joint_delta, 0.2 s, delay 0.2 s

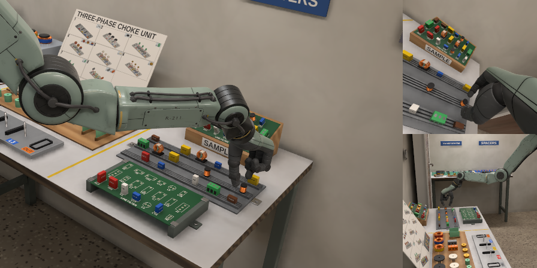R joints 6 30 59 20 -55 -33, 770 3 62, 3 1 -100, 93 35 3, 17, tips 20 31 149, 20 82 150, 8 53 89, -13 49 80. Torso joints 747. Base. Camera 213 -753 628, 44 78 -45, 89 -43 12

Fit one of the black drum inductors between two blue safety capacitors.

R505533425544525429499t500499500i500500499m500500500r500500500 B500500500
